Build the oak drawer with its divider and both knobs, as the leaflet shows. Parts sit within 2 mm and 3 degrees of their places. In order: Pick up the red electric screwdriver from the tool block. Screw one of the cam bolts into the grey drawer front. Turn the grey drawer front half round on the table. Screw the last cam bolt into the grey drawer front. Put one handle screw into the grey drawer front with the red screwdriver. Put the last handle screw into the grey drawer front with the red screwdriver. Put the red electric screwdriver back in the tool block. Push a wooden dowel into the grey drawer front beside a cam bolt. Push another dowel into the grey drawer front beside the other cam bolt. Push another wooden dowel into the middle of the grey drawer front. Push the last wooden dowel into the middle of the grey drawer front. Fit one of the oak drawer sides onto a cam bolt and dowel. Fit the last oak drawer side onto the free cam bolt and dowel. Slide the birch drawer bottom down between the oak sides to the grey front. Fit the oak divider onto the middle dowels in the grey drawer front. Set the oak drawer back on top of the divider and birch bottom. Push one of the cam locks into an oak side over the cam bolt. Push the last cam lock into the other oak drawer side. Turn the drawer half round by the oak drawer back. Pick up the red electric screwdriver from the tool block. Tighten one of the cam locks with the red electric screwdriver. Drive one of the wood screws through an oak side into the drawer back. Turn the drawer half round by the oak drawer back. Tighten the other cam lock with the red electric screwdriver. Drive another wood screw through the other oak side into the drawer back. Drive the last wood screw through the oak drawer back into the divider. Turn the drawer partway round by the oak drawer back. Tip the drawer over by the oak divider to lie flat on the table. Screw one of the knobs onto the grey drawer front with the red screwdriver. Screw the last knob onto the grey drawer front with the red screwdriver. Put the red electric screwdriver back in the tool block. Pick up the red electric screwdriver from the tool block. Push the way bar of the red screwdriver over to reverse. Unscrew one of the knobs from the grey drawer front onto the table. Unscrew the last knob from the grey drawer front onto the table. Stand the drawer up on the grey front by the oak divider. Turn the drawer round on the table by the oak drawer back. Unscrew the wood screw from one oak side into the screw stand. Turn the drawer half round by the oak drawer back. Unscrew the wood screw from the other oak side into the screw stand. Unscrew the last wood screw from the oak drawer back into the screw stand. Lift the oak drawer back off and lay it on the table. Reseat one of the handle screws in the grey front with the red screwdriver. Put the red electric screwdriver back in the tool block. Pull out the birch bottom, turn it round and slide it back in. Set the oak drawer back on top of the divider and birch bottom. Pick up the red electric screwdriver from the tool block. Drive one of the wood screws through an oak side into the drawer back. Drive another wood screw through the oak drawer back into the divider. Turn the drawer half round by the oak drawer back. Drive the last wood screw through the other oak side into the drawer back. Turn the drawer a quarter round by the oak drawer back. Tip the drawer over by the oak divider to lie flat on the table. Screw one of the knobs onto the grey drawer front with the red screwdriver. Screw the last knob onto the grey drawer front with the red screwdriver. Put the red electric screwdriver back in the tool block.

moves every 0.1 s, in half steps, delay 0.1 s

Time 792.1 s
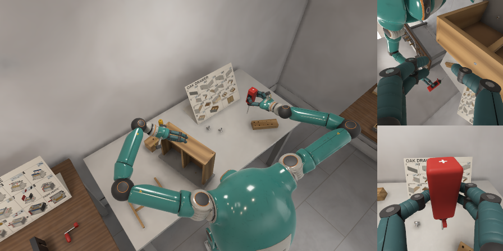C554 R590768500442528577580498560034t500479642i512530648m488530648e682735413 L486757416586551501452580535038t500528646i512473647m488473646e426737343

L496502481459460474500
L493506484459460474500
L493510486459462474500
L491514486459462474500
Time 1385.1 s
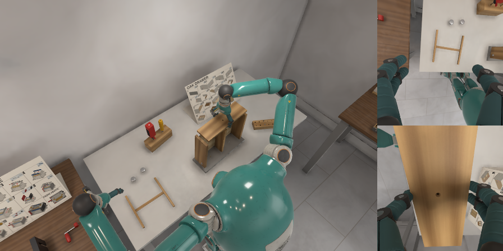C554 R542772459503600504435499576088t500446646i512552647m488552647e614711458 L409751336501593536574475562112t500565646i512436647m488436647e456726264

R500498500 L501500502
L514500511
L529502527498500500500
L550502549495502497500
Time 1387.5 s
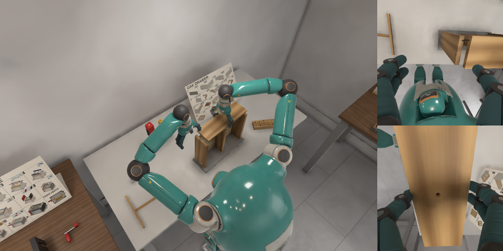C554 R542772459503600504435499576088t500446646i512552647m488552647e614711458 L497756421515598512575481564112t500565646i512436647m488436647e441730361

L550514542
L552514543
L550514542
L536512531
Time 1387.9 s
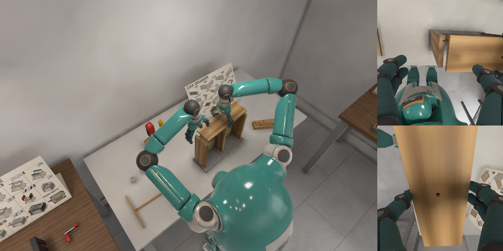C554 R542771459503600504435499576088t500446646i512552647m488552647e614711458 L507759429515598512575481564112t500565646i512436647m488436647e450730372

L522508520
L510504509
hold
hold
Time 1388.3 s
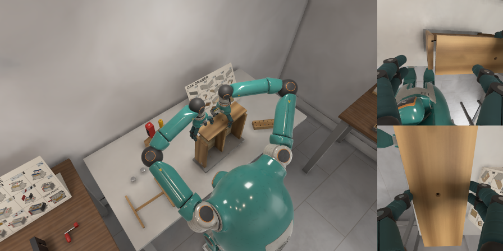C554 R542771459503600504435499576088t500446646i512552647m488552647e614711458 L513761434515598513575480564112t500565646i512436647m488436647e454730377

R502506499
R505514497499500498500
R505520497
R504522499499500498500
R504522499
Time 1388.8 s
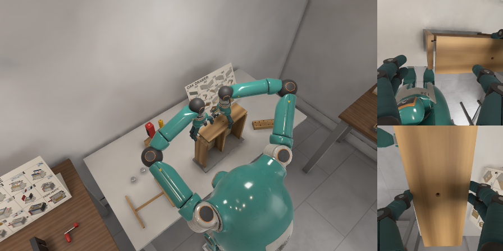C554 R542774459504600503435501576088t500446646i512552647m488552647e614712459 L513761434515598513575480564112t500565646i512436647m488436647e454730377

R502518499
R500510498
R498502500
hold
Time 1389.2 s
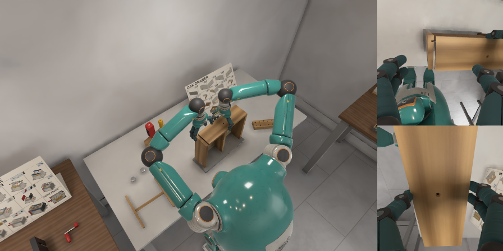C554 R543778459505600503435501576088t500446646i512552647m488552647e614713459 L513761434515598513575480564112t500565646i512436647m488436647e454730377

hold
R499498498
R497500497
hold
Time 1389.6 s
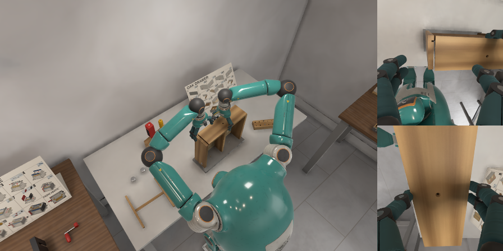C554 R543779459505600502435501576088t500446646i512552647m488552647e614713460 L513761434515598513575480564111t500565646i512436647m488436647e454730377

hold
hold
R500502498
R499506498 Lt500502499
R499508498
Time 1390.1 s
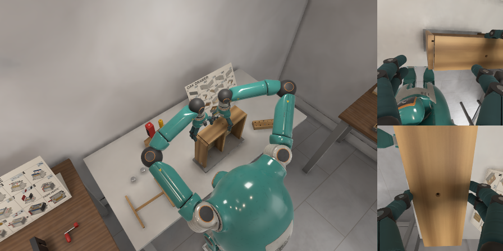C554 R542779458504600502435501576088t500446646i512552647m488552647e614713460 L513761434515598513575480564110t500563646i512436647m488436647e454730376

R499506498
R500506498503498497500 Lt500504499
Lt500505499
Lt500506499
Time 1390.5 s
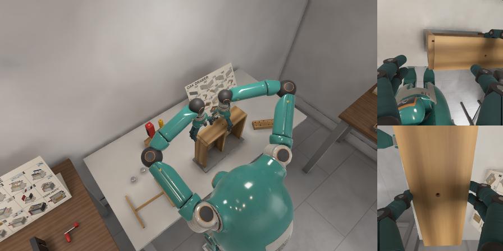C554 R542780458504600502435501576088t500446646i512552647m488552647e614714460 L513761433515598513575481564109t500562646i512436647m488436647e454730376

Ri500472497m500472498 L501496502t500506498
R500500500503500497500
R500498500 Lt500506498
R498496500505500497500
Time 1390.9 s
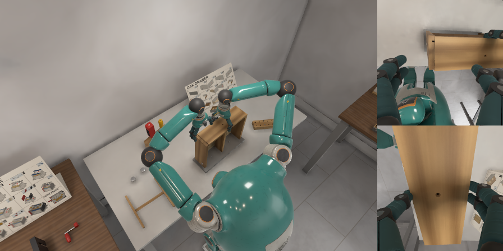C554 R542780458504600502435501576088t500446646i512552647m488552647e614714460 L513761434515598512575481564110t500564646i512436647m488436647e454730377

hold
hold
Lt500505498
hold
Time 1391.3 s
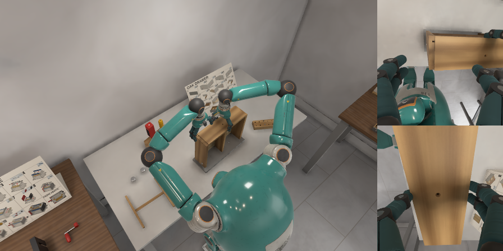C554 R542780458503600502435500576088t500446646i512552647m488552647e614714460 L512761434515598513575480564112t500565646i512436647m488436647e454730376

hold
R500502498505500495500
R500506498
R500510498505500497500
R500512498 Lt500506498
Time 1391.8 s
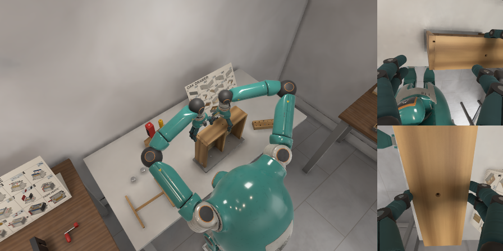C554 R542780458503600503435500576088t500446646i512552647m488552647e614714460 L512761433515598512575481564111t500564645i512436647m488436647e454730376

R502512499503500497500
R500510500503500497500
R500508500503500497500
hold
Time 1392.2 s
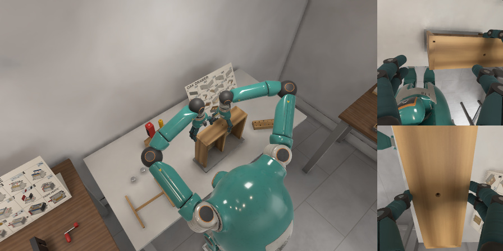C554 R542782459501600502435499576088t500446646i512551647m488552647e615715460 L512761434515598512575481564111t500565645i512436647m488436647e454730377

Lt500506499
hold
R500506498t500527498i500479499m500479500
R500504500t500509500i500493500m500493500
R500502500t500499500i500501500m500501500 Lt500505498
Rt500498500i500502500m500502500
R498500500t500497500i500503500m500503500
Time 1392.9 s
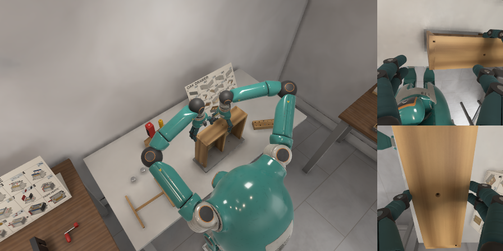C554 R542782459501600502435499576091t500445645i512553647m488553647e615715460 L512761434515598512574481564113t500566646i512436647m488436647e454730377

Rt500497500i500504500m500504500
Rt500491500i500509500m500509500
Rt500494500i500507500m500507500
Lt500504499
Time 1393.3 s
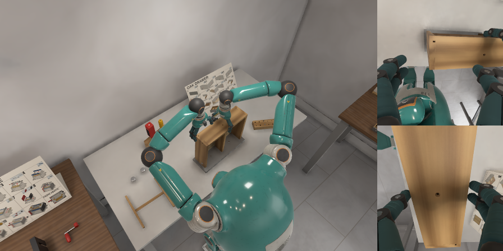C554 R542782459501600502435499576101t500440646i512558647m488558647e615715460 L512761434515598512574481564112t500566645i512436647m488436647e454730376

hold
Rt500501500
R500500498 Lt500504498
R500490500e491486494
R500478500t500505500i500496500m500497500
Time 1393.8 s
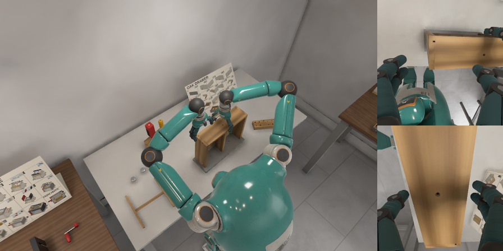C554 R542782459502600502435499576108t500437646i512562647m488562647e615715460 L513761434515598513574480564112t500566645i512436647m488436647e454730376

R500458500503504497500t500512500i500488500m500489500
R503450503500510498500 L503502503t500496501i500503500m500504500
R506460508498526500500t500508500i500488500m500489500 L510508509t500485502i500511500m500511500
R512480509494540501500t500505500i500488500m500489500 L523516516i500511500m500511500
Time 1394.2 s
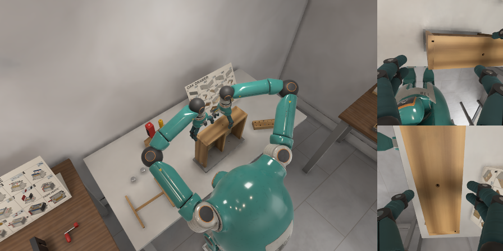C554 R543774459502600503438499578090t500446646i512553647m488554647e616712458 L513761434515598513575480564114t500568644i512437647m488437647e454730377

R518494512494552501500t500504500i500488500m500489500 L542530530t500489501i500511500m500511500
R520502513493558503500t500506500i500488500m500489500e522502495 L558542542500502500500t500495500i500511500m500511500
R519506515491558502500t500507500i500488500m500489500e526502494 L565548546t500496500i500511500m500512500
R518504512491558502500t500509500i500488500m500488500 L562544543t500495500i500511500m500512500
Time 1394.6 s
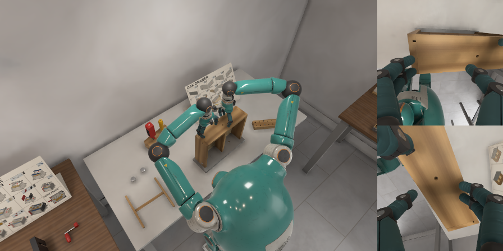C554 R546772462501600496474504597069t500453646i512538647m488540647e619713458 L523768441515598512575481563083t500553646i512452647m488453647e461732383

R518506512491560502500t500508500i500488500m500488500 L548536534t500493500i500511500m500512500
R518506512493558503500t500511500i500488500m500487500 L530522521t500491500i500512500m500512500
R518506512493558503500t500512500i500495500m500489500 L514510509t500491500i500512500m500512500
R518506510493558503500t500512500i500495500m500494500 Lt500491500i500512500m500512500
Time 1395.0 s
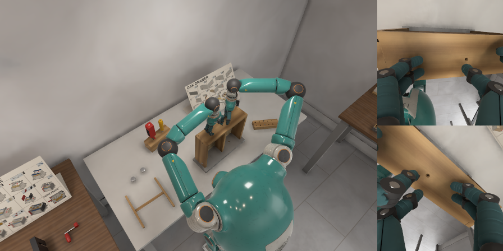C554 R550773464496599491518510598043t500464646i512524647m488526647e625715457 L532775447515598512575481563061t500545646i512465647m488467647e470735390

R518506510493558504500t500512500m500496500e531508491 Lt500489500i500513500m500512500
R520506511491558504500t500504499i500495499m500495499 Lt500488500i500506500m500506500
R518504510491556502500t500512496i500488496m500488496 Lt500487500i500506500m500505500
R516506510494550501500t500504499i500497499m500497499 Lt500488500m500502500
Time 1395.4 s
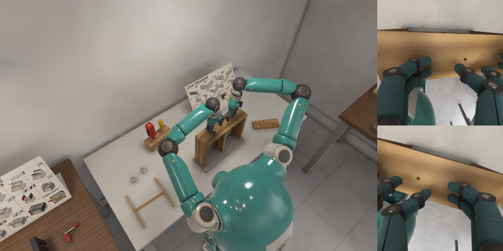C554 R554774466489599487557517580026t500476645i512519646m488519647e632717455 L532775447515598512575480563037t500532646i512477647m488478647e471735390

R512504509496538501500t500512497i500493498m500493498 Lt500493498i500508498m500507498
R507502506498524501500t500498502i500506502m500506502 Lt500496500i500501500m500501500
Lt500498500
hold
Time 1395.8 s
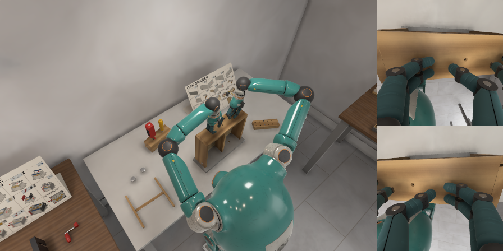C554 R556775468485598488575519563015t500483644i512516645m488515646e636719454 L532775447515598512575480563023t500522645i512482646m488482646e470735390

R500500500500500500500 Li500499500
Lm500499500
hold
R500504500 L500504500
R500510500 L500508500
